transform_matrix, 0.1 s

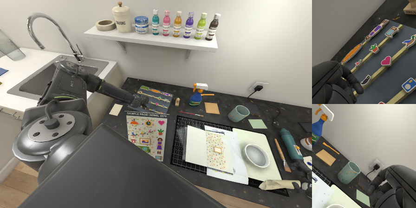R 378 -379 234, 28 9 -96, 91 28 30, 22, tips 14 15 90, 14 63 92, 6 37 62, -8 34 55, -18 33 50. L 456 334 47, 0 0 -100, -99 -17 0, 15, tips 14 -20 90, 14 -59 91, 5 -36 63, -8 -34 55, -18 -33 50. Base. Head 31 54. Camera 114 38 694, 50 30 -81, 52 -85 0
right matrix: -0.292 0.914 0.283 0.378 0.956 0.279 0.088 -0.379 0.001 0.296 -0.955 0.234; gripper: 0.022; thumb: 0.014 0.015 0.090; index: 0.014 0.063 0.092; middle: 0.006 0.037 0.062; ring: -0.008 0.034 0.055; little: -0.018 0.033 0.050
left matrix: 0.167 -0.986 0.004 0.456 -0.986 -0.167 -0.001 0.334 0.002 -0.004 -1.000 0.047; gripper: 0.015; thumb: 0.014 -0.020 0.090; index: 0.014 -0.059 0.091; middle: 0.005 -0.036 0.063; ring: -0.008 -0.034 0.055; little: -0.018 -0.033 0.050
base: 0.000 0.000 0.000
head: 0.549 0.950

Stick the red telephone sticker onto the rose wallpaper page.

right matrix: -0.292 0.913 0.284 0.378 0.956 0.278 0.089 -0.379 0.003 0.297 -0.955 0.234; gripper: 0.023
left matrix: 0.167 -0.986 0.006 0.456 -0.986 -0.167 -0.002 0.333 0.003 -0.006 -1.000 0.019; middle: 0.005 -0.037 0.063; ring: -0.008 -0.034 0.056; little: -0.018 -0.032 0.050
head: 0.548 0.949
